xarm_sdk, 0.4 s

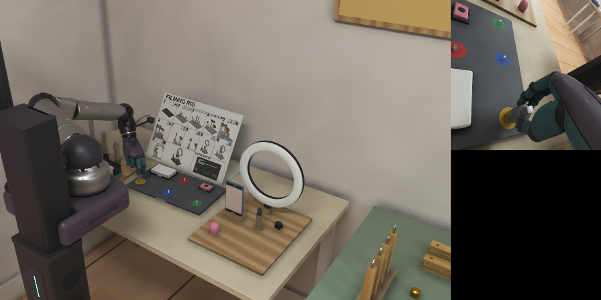R 457 194 810, 1 0 -100, -49 -87 0, 16, tips 13 30 125, 24 62 126, 5 60 125, -10 43 56, -22 42 51. Base. Camera -679 -1016 1781, 72 50 -47, 58 -81 2
arm.set_servo_cartesian([456.7, 193.8, 810.4, -179.9, -0.3, -29.2])
arm.set_gripper_position(142)
arm.move_thumb(13.2, 30.0, 124.5)
arm.move_index(24.4, 61.6, 125.7)
arm.move_middle(5.3, 60.5, 124.5)
arm.move_ring(-9.8, 42.6, 55.7)
arm.move_little(-21.9, 41.6, 51.0)
base.move(0.0, 0.0, 0.0)

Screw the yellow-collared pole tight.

arm.set_servo_cartesian([457.8, 192.6, 811.6, -180.3, 0.0, -53.7])
arm.set_gripper_position(17)
arm.move_thumb(15.1, 35.1, 123.5)
arm.move_index(23.4, 58.7, 124.7)
arm.move_middle(5.3, 58.6, 123.5)
arm.move_ring(-9.9, 42.8, 55.4)
arm.move_little(-21.5, 41.6, 51.0)
base.move(0.0, 0.2, 0.0)
